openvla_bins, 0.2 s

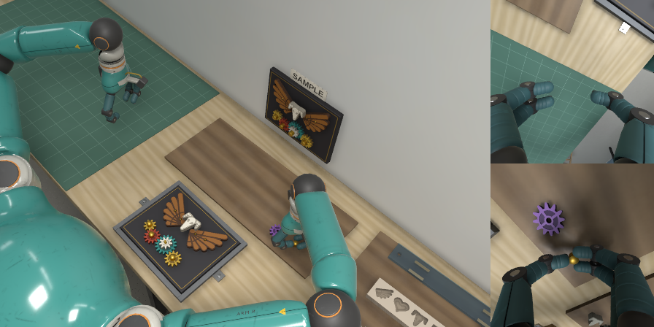R 122 202 1183, -4 62 78, 96 -18 20, 4, tips 0 -12 129, 12 9 130, -12 9 131. L -316 -140 1241, -3 62 78, -37 72 -59, 49, tips 0 34 131, 12 -33 131, -12 -33 131. Base. Camera 1074, 4 -61 -79

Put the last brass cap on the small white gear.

110 118 114 129 123 122 0 128 128 128 128 128 128 128 128 128 128 128 128 128 128 128 101 128 128 128 128 128 128 128 128 128 128 128 128
